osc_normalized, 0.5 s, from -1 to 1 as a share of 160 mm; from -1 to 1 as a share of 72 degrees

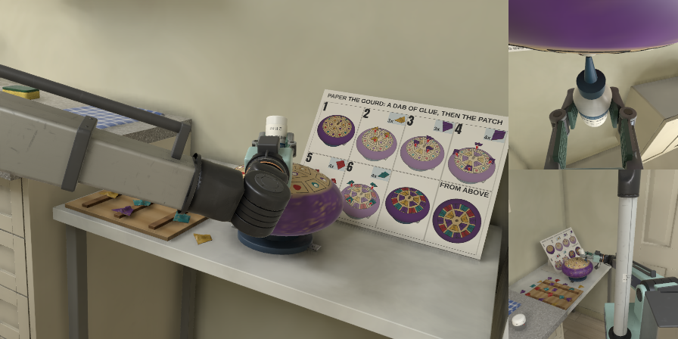R 745 350 1008, 13 98 16, -99 15 -9, 36. Base. Camera 683 -514 1215, 3 96 -29, 100 -1 8

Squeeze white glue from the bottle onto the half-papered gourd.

[0.157, 0.007, 0.106, 0.000, 0.000, 0.000, 1.00, 0.000, 0.000, 0.000]
